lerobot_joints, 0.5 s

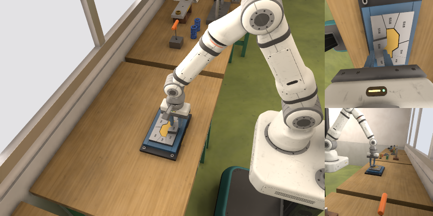R joints -6 25 122 0 32 97, 495 49 885, 0 0 -100, 100 -2 0, 25. Torso joints 485. Camera 286 664 1720, 26 -61 -75, -94 -32 -7
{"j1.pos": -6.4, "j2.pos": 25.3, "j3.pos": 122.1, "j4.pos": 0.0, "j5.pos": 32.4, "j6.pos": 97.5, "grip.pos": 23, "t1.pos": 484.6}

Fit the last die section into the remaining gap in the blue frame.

{"j1.pos": -6.4, "j2.pos": 26.6, "j3.pos": 122.3, "j4.pos": 0.1, "j5.pos": 30.9, "j6.pos": 97.3, "grip.pos": 0, "t1.pos": 484.7}
